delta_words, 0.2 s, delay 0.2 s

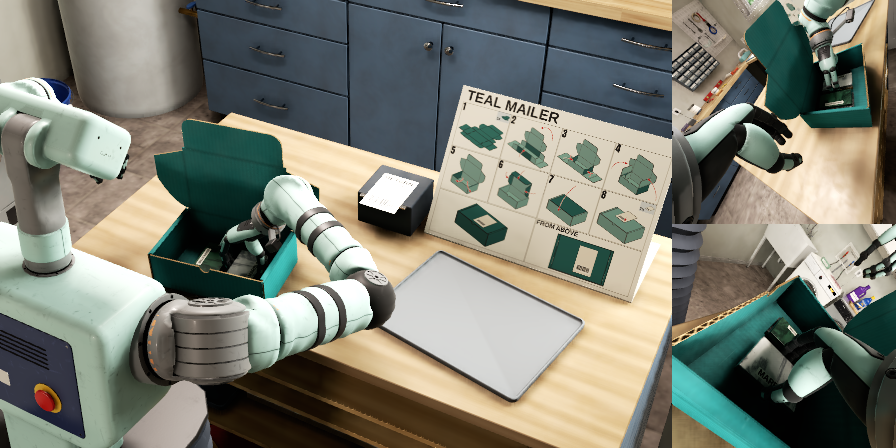R -197 1151 1339, 0 100 0, -94 0 35, 50, tips 13 7 105, 18 69 105, 3 70 105. L -450 1006 1438, 10 99 -11, -92 5 -39, 24, tips 13 -21 105, 18 -58 106, 3 -57 105. Base. Camera 1178, -1 62 79, 100 2 0

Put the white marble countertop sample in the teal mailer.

R right 0 open 6t500497500i500503500m500504500 L right 0 tipaway 0t500500499i500500500m500499501 B500500500
